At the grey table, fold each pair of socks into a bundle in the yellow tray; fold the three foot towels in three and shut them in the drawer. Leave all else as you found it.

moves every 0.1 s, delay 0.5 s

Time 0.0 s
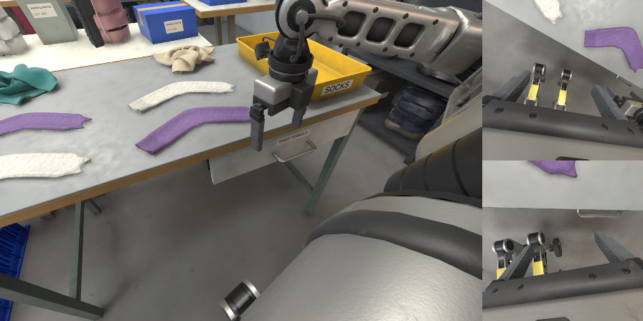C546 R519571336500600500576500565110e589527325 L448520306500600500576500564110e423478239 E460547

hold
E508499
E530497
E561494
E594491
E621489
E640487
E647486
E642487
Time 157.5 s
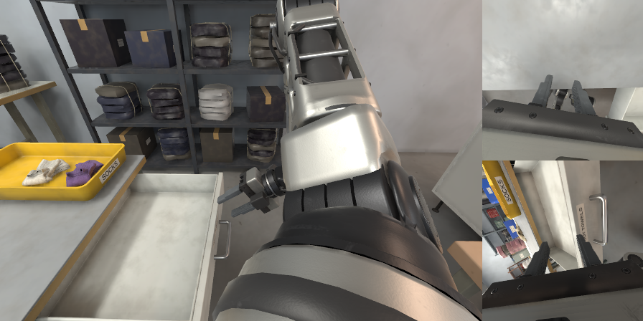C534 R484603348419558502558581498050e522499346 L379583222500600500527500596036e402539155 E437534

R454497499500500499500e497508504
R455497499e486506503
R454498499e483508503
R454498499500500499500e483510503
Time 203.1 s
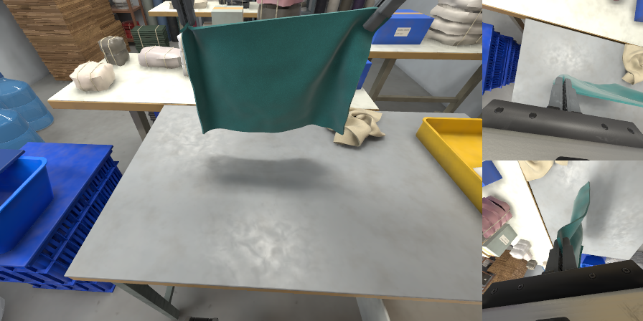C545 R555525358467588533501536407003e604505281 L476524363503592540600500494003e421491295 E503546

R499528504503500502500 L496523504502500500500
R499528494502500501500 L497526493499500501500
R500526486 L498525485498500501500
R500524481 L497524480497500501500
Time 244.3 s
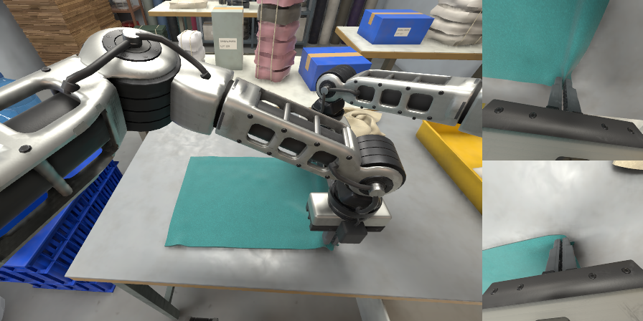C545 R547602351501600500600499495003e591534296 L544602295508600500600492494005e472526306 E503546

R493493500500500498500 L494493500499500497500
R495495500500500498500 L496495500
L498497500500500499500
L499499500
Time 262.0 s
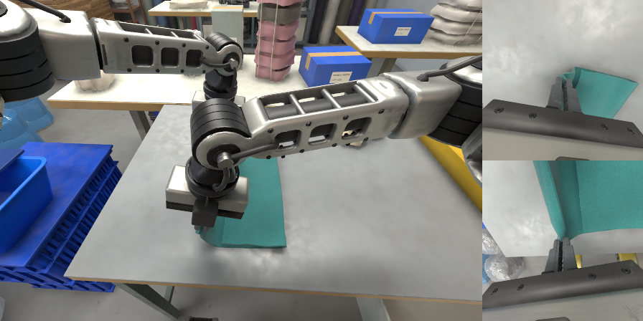C545 R483588296476597501597524497004e568531304 L486588353486599501599514496005e438518310 E503546

R517501499500500506500 L518501500500500504500
R517503499500500506500 L518502501500500504500
R517505499499500506500 L518505500501500504500
R515508499499500506500 L516508500501500504500
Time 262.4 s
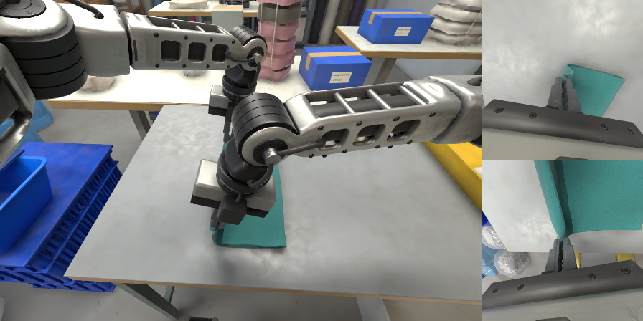C545 R491586296468595501595532496004e580532301 L494586353481598501598519496005e448518310 E503546

R514510499500500506500 L515510501501500504500
R513512499500499506500 L513512501501500504500
R511514499500499507500 L511513500501500505500
R508516499500500507500 L508515501501500505500
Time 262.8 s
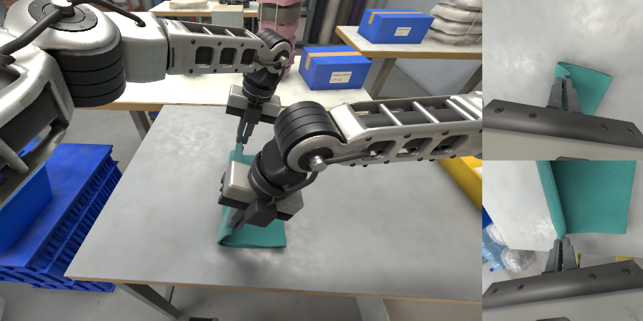C545 R498588296460591501591541496004e593536295 L502587352475597501597525496005e459521309 E503546

R505517500500500506500 L506517501500500504500
R503514500500500505500 L504514501500500503500
R502511500500500504500 L502510501501500503500
R501506499 L501505501
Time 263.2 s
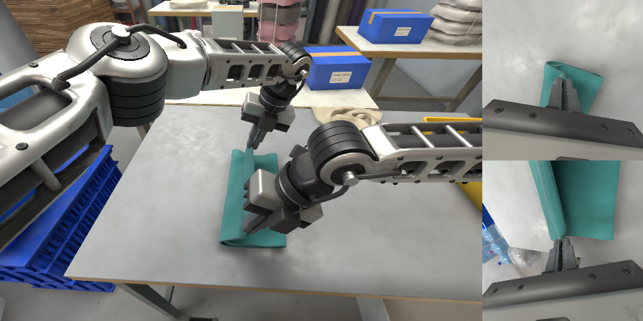C545 R504593296451587501587549497004e602541288 L508592352468595501595532497005e471527306 E503546

hold
hold
hold
R502500500499500498510 L503501501500501496500
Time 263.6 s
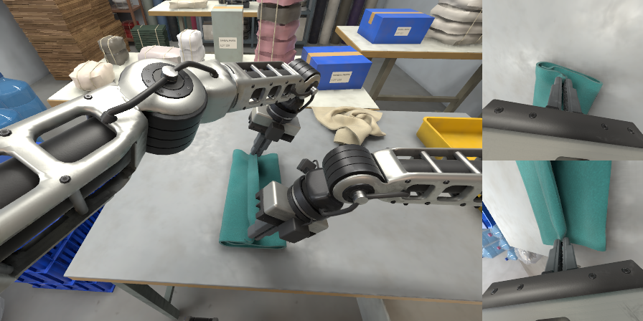C545 R505598296445583502583555497004e606545283 L509598352464593501593536497005e478532303 E503546

R506501499499500496500 L507502500500501491508
R511502499499500491500 L511502500500500488500
R515503500500500488500 L516503499500500488500
R516503500500500487500e495487508 L518503499500500488500
R517502500500500487500 L517502499500500489500
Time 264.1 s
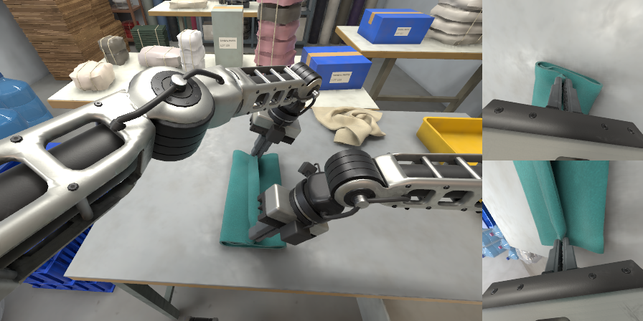C545 R506599296444583502583556497004e607545282 L510599352463593501593537497005e478534303 E503546

R517500500499500487500 L517501499499500489500
R517499499499500488506 L516500499499500489506
R513496499499502488500 L510496498500498489500
R509491500500503488509 L505491498500496490505
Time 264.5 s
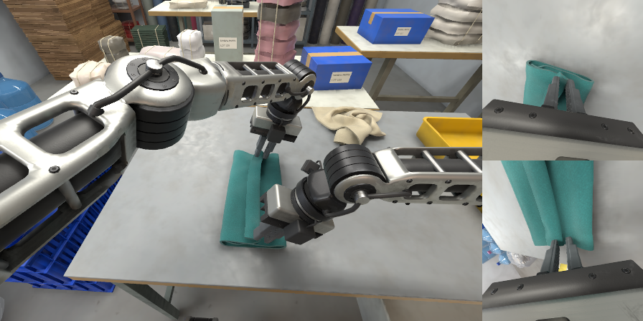C545 R511600296456590501590544497014e606542284 L515600352479598501598521496013e473532306 E503546

R505488500500503490500 L502487498500496493500
R504487500499503493500 L502486498500496495500
R503489500499503495500 L502488499500497496500
R502492500500502496500 L501492499500498497500
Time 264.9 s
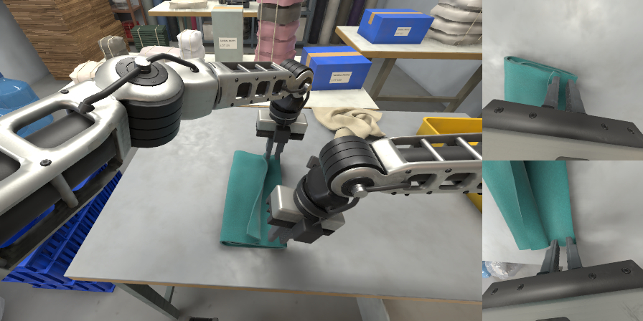C545 R518600295474597500596526496020e603537287 L522600352496600500600504496019e468531307 E503546

L501496499500499498500
R500499500500500499500
hold
hold
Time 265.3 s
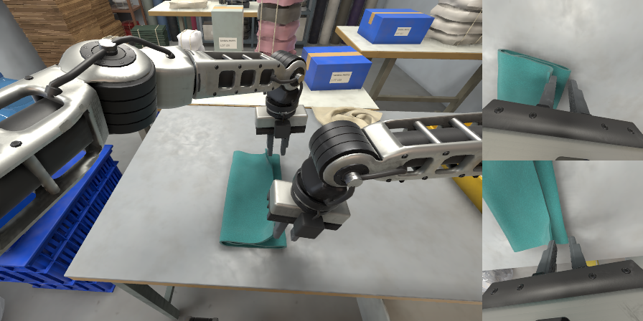C545 R521595295487599501599513491023e599533291 L523595351506600501600494503022e462528309 E503546

R499500500499505500503 L498500500499496500503
R497500500499510500505 L497500501499491501505e500495499
R495500501499514499500 L495500501500486501500
R494500501499516499500 L495499501500484501500
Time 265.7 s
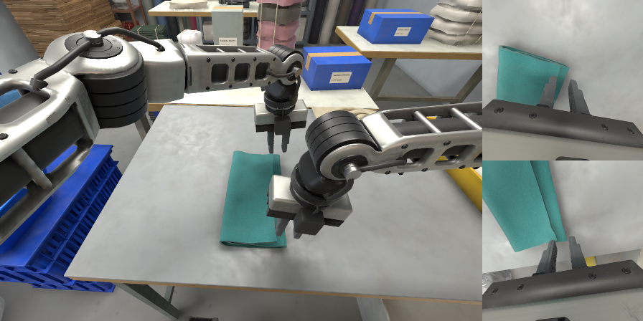C545 R521593295490600501599510490023e598532292 L524593351508600501600492504022e461527309 E503546

R494500501499517499500 L494500501499483500500
R494499501500518499505 L495500501499483500505
R494499501500518499500 L494499501499483501500
R495499500499518499500 L494499501499483501500
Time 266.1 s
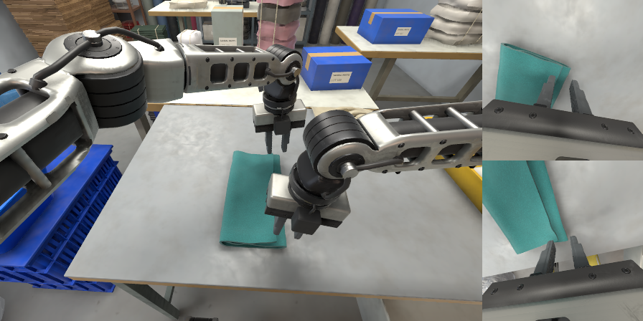C545 R520594295490600501597510480028e597532293 L523594351508600501599492513027e460526309 E503546

R495500500499518499500 L494500501499482501500
R494500501499518499504 L495500501499482501504
R494500501499517499500 L495499501499483501500
R494499501499517499503 L495499501499483501503
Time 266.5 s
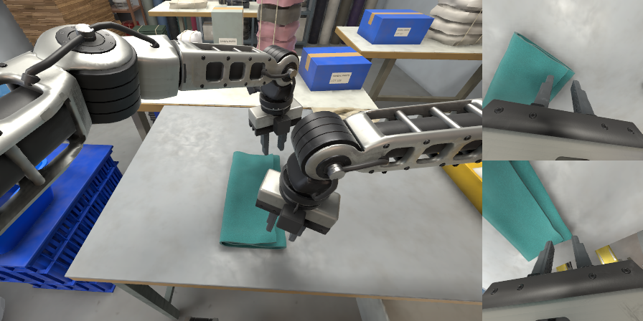C545 R518594296493600502589508454033e593533295 L520594351507600502592493538032e458525310 E503546

R494499500499518500500e491496504 L494500501499483501500
R494499500499518500500e492496504 L494500501500483501500
R495499501499518499500e492500504 L494499500500483501500e497494500
R495499501499518499504 L494499501499483500504
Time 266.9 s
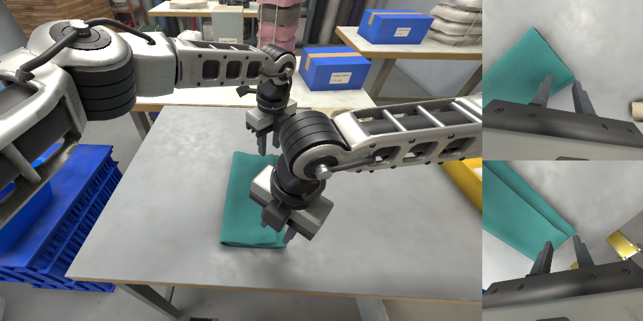C545 R515593296494600502575506434037e591533296 L518594352505600502580495559036e458525310 E503546

R494500500499517499500 L495500501499483500500
R494501500499517499503 L495501501499483501503
R494500501499518499500 L494499501499483501500
R494499500499518499500 L494499501499483501500
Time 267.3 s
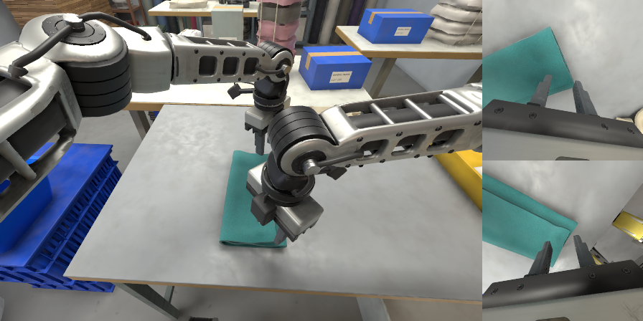C545 R513591296496600502552504415040e586531299 L515592352503600502560497580039e456522310 E503546

R494499500500518499500 L494499501499483501500
R494499501500517499503 L495499500499484501503
R495500501499514499500 L496500500500487500500
R497500500499510500500 L497500500500490500500
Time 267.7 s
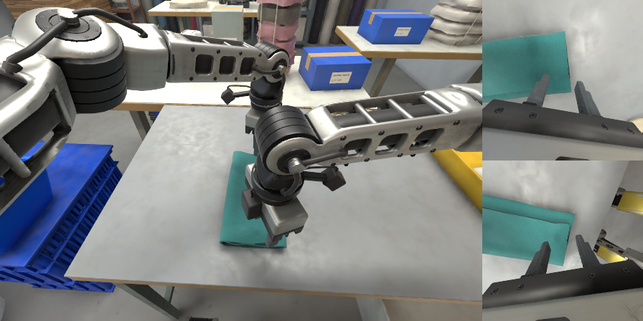C545 R510593296498600501530502405047e584533300 L513593353502600501540498592046e456522310 E503546

hold
R500500500500501500500
L500500500500500500500
hold
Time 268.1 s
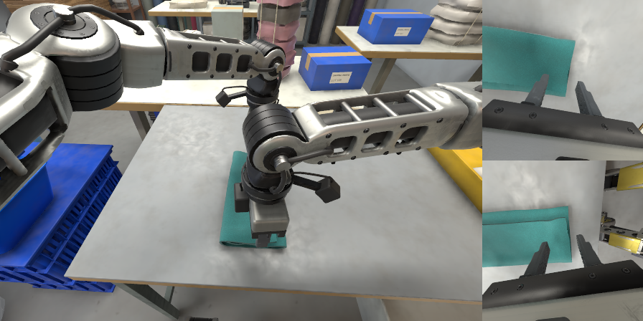C545 R507592297500600500501500400050e579533301 L510592353500600500512500599049e454521310 E503546

hold
R499504500503500500500 L500504500497500500500
R498508500507500499500 L499508498494500501500
R498512501510500499500 L500513497491500501500
R498514501511500500500 L500515496489500500500
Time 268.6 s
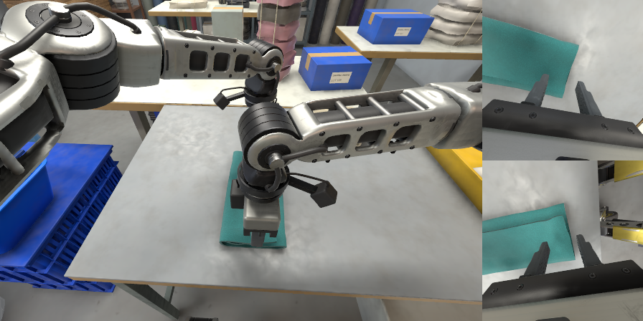C545 R507592297500600500494500400050e579533301 L510592353500600500506500600049e454521310 E503546

R498516501508500500500 L500516497492500500500
R499516500504500500500 L499516498496500500500
R500513500502500500500 L499513499
R500509500 L500509500
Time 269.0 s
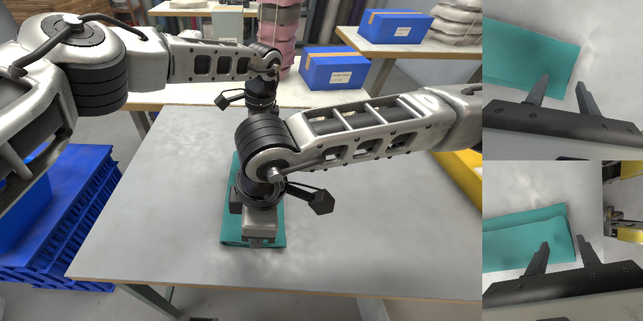C545 R506596297501600509494509401050e577534302 L510595352499600491505509599049e458526310 E503546

R500505500
L500501501
L500500501500500500497
hold
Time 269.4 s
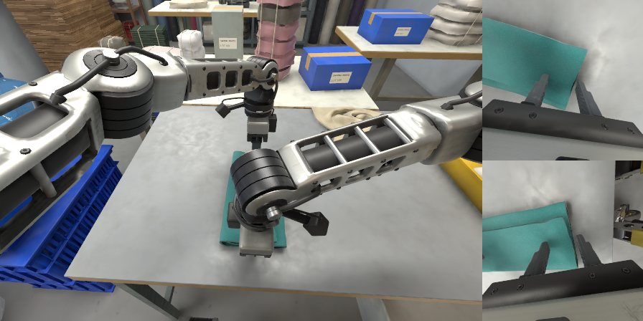C545 R506602297501599517494517402050e575536302 L509602351499599483505517598049e461531309 E503546

hold
hold
L500501500
R500501500 L500502500
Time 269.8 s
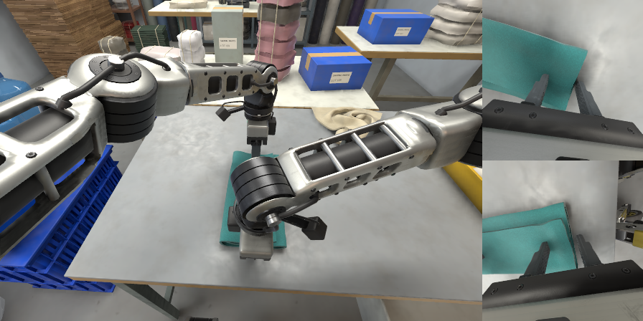C545 R506603297501599517494517402050e575538302 L509603351499599483505517598046e462533309 E503546

R500502501 L500502499
R500502501 L500502499
R500502500 L500502500
L500502500
R500501501500500500490 L500502499500500500490
R501501503 L500502497500500500490
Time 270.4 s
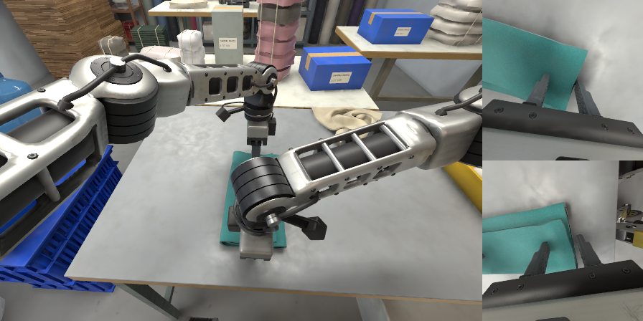C545 R506604297501599517494517402050e575538302 L509604351499599483505517598046e462533309 E503546

R501501504499500500484 L500502495500500500490
R501500505 L500502496500500500493
R500501505500500500490 L499501496500500500490
R500502505500500500490 L499501495500500500490
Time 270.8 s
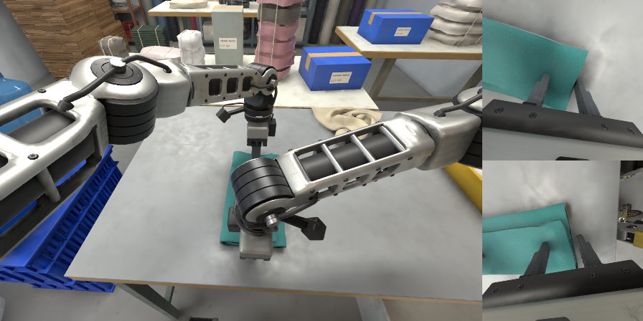C545 R506604297501598517494517402048e575538302 L509604351499599483505517598046e462533309 E503546

R500502504500500500490 L499502495500500500490
R500501505500500500490 L500502495
R501501505500500500492 L500502495500500500491
R501502506500500500492 L500502495
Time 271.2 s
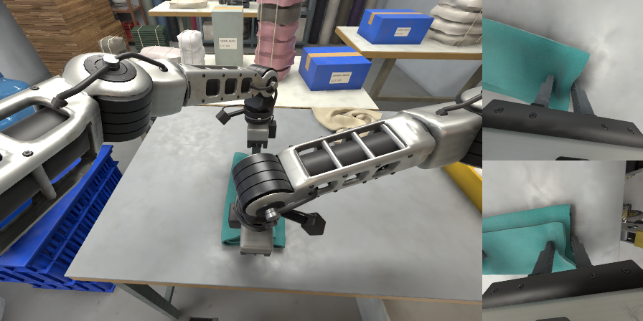C545 R506604299501599517494517402022e576538302 L509604349499599483506517598027e460532310 E503546

R500502505500500500494 L499502496500500500493
R500501504499500500494 L499503497499500500493
R500502503499500500494 L500503498499500500493
L500503498
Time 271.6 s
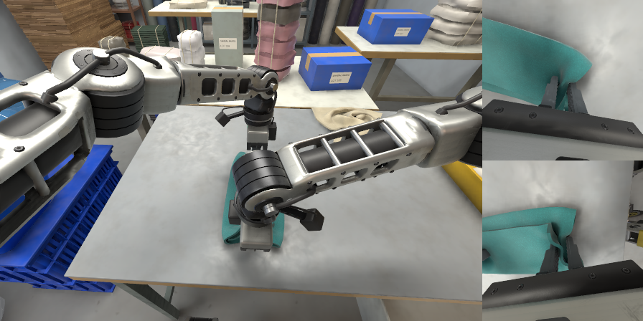C545 R506604301501598517495517402012e576537302 L509604347499599484506516598015e458531310 E503546

hold
hold
R501497501 L500499500500499500500
R501492500 L500494500
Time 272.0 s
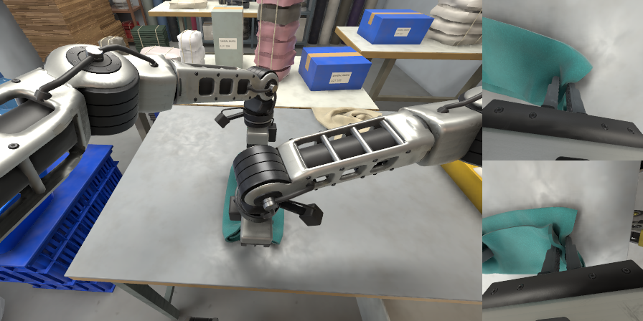C545 R506604303501599517495517402011e576537302 L509604346499599483506517598013e457531310 E503546

R500487500 L500488500
R500483500 L500483500
R500482499501501499500 L500481501
R500482499 L499481501
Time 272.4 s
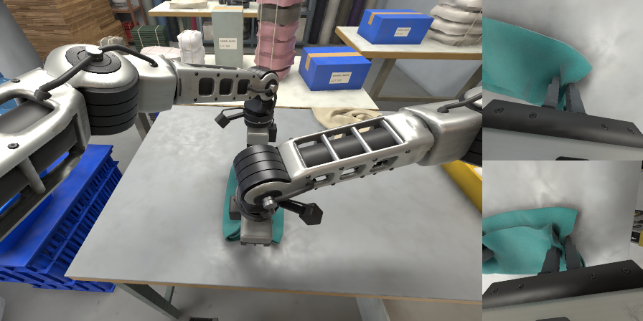C545 R506603303501599517495517402011e577537302 L509604346499599483506517598013e456530310 E503546

R500481499500500500500 L499482501
R500482500 L500482500
R500486500 L501486500
R500490499 L500490500
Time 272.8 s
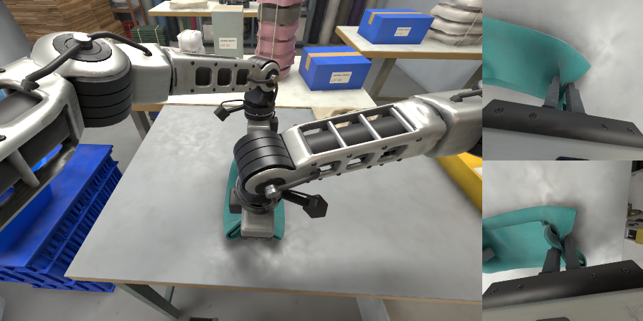C545 R506597302501599517494517402010e577533302 L509597346499599483505517598013e455526310 E503546

L500495500
R500498500 L500498500
hold
hold
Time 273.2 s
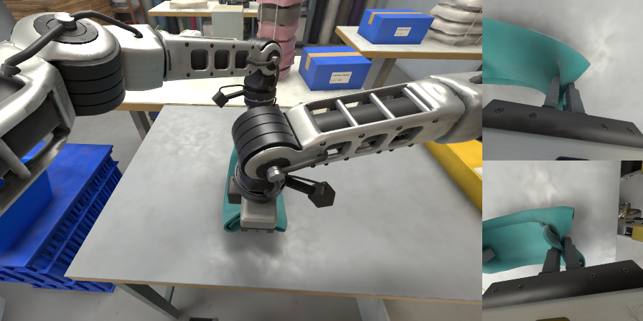C545 R506589302501599517494517402010e577529302 L509590346499599483505517598013e455523310 E503546

B499500500
B491500500
B478500500
B470500500
B474500500
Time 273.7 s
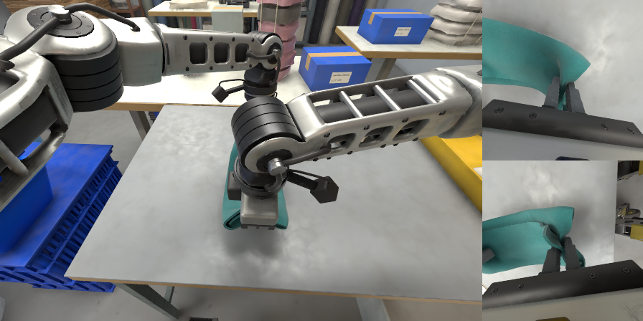C545 R506588302501599517495517402010e577529302 L509588346499599483505517598013e455522310 E503546

B487500500
B498500497
B502500491
B502500483
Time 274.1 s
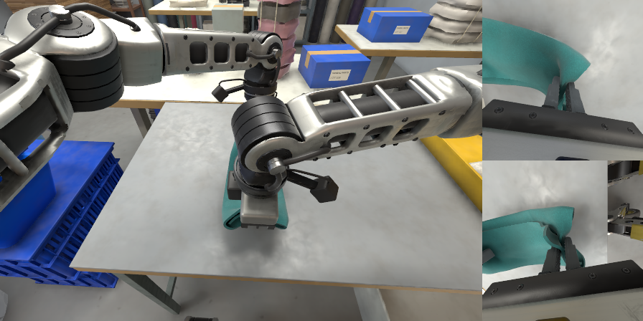C545 R506588302501599517494517402010e577529304 L509588346499599483505517598013e455522312 E503546

L500500500500500501500 B501500476
R500500500500501500500 L501500500 B500500470
B500500465
B500500458
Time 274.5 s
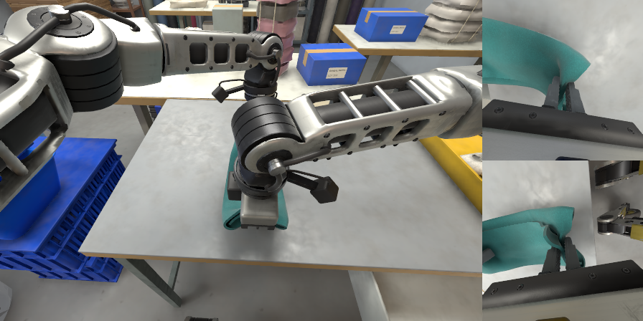C545 R506588302501599517494517402010e577529302 L509588346499599483505517598013e454522310 E503546

B500500452
R501500500 L501500500 B500500447
B500500442
B500500437
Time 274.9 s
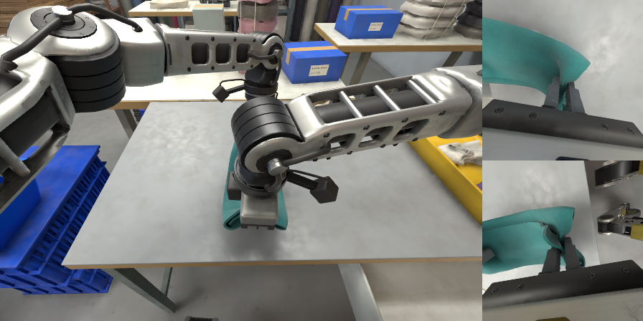C545 R506588302501599517494517402010e577529302 L509588346498599483505517598013e455522310 E503546

B500500433
B501500429
B501500426
B501500423
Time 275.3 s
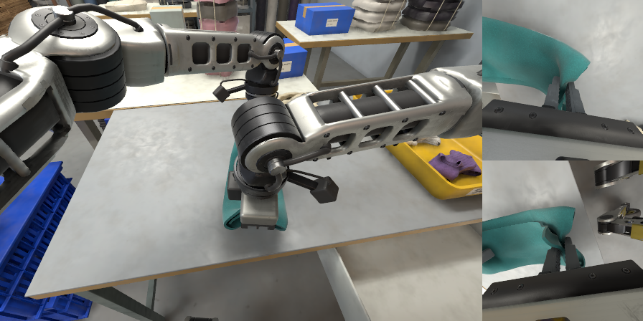C545 R507588302501599517494517402010e577529302 L510588346498599483505517598012e456522310 E503546

B500500420
L501500500 B500500418
R501500500500501500500 B500500418
B501500417
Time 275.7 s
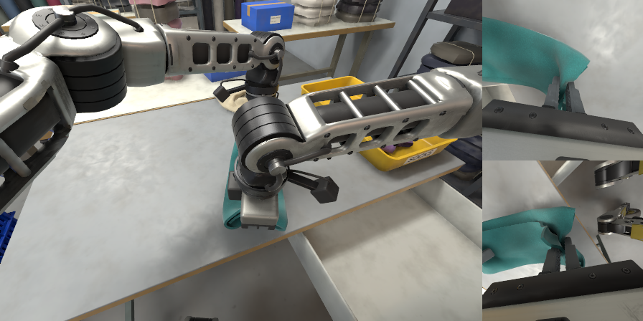C545 R507588302501599517494517402010e575529304 L510588346498599483505517598012e453522308 E503546

B501500417
B501500417
B500500418
B500500419
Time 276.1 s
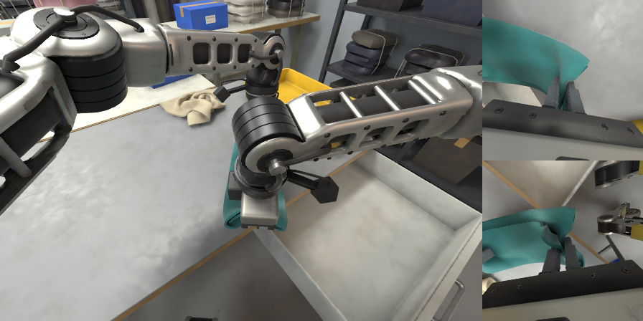C545 R507588302501599517494517402010e575529304 L510588346498599483505517598012e453522308 E503546

B501500421
B501500424
B501500427
R499500499 B500500431
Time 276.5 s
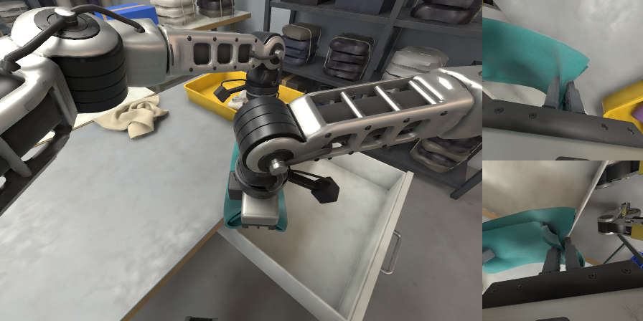C545 R507588302501599517494517402009e578529302 L510588346498599483505517598012e456522310 E503546

B500500435
L499500500 B500500439
B501500444
B501500449
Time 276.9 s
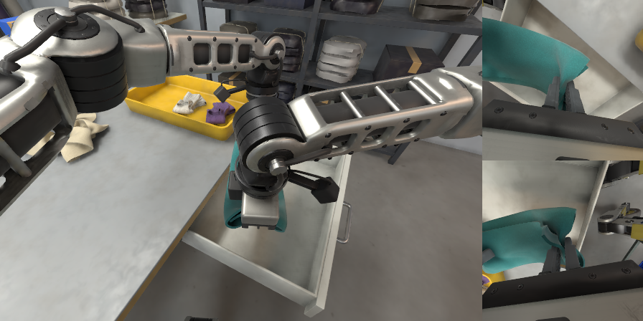C545 R507588302501599517494517402009e578529302 L510588346498599483505517598012e456522310 E503546

B500500455
B500500461
B500500467
L499500500 B500500473
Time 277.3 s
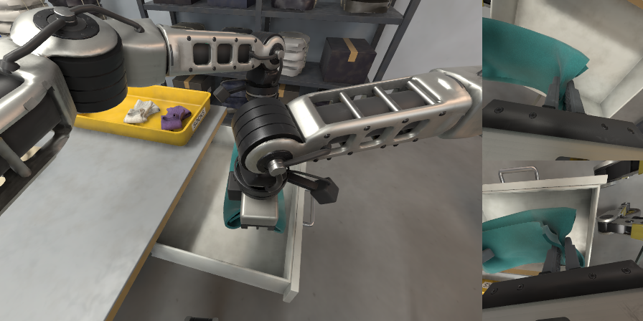C545 R507588302501599517494517402009e577529302 L510588346498599483505517598012e456522310 E503546

R500500500500500500500 B500500479
B501500486
R499500500 L499500500 B500500493
hold
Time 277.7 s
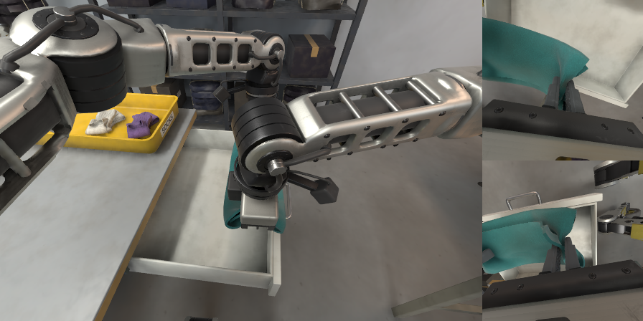C545 R507588302501599517494517402009e577529302 L510588346498599483505517598012e456522310 E503546

hold
hold
R499500501 L499500501
R491502502500500501500 L491502502501500501500
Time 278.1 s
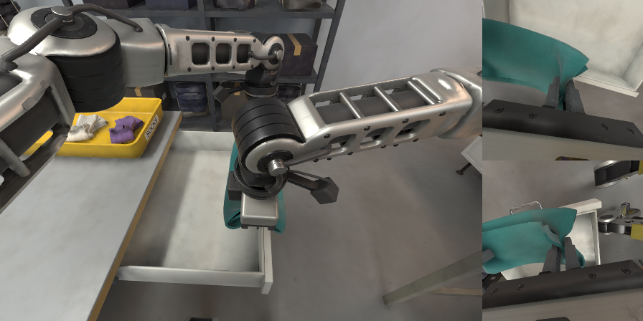C545 R506588302501599517494517402009e577529302 L509588346498599483505517598012e455522310 E503546

R482504505499500502500 L482504505501500502500
R475505508498500503500 L474505508501500503500
R469506509498500505500 L469506509502501504500
R467507510499500505500 L466506510502501504500
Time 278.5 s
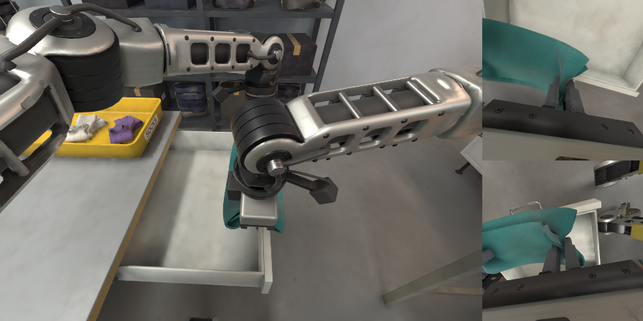C545 R506588302501599517494517402009e577529302 L509588346499599483505517598012e455522310 E503546

R466507510499500505500 L465507510502500504500
R466507510498499505500 L465507510502500504500
R467507510498499505500 L466506510502500505500
R467507510499500505500 L466506511502500505500
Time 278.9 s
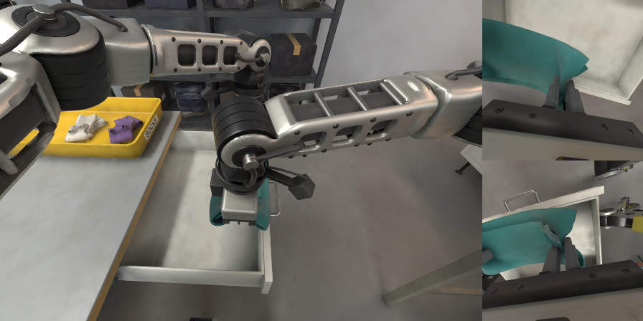C545 R498590305498599515494515401009e572530303 L500590349495599485504515599012e451522310 E503546

R467507510499500505500 L467506510502500504500
R466507510498500505500 L466507510503501504500
R467506509498500505500 L467507510503501504500
R474505507499499504500 L474505508502500503500
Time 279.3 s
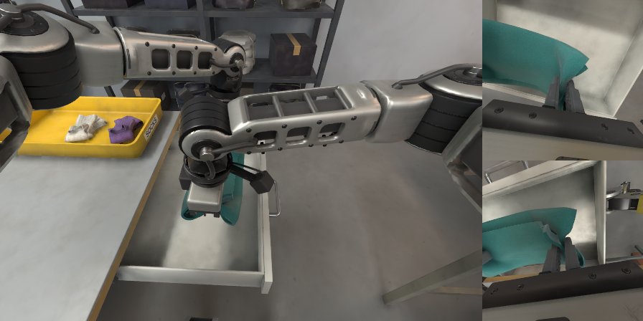C545 R481593310490599512494511401009e559535305 L483593354488599488503512599012e440522311 E503546

R482503505 L481504505501500503500
R491502503500500502500 L490502503
L497500501
R500500500
